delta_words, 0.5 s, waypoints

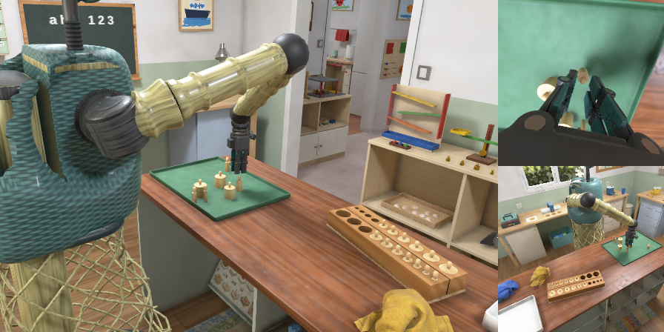R -21 620 1592, -1 100 -1, 42 -1 -91, 24. Base. Camera 727, 1 36 93, 100 -3 0

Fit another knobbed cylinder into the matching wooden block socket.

R right 3 down 35 near 3 tipaway 0 B500500500
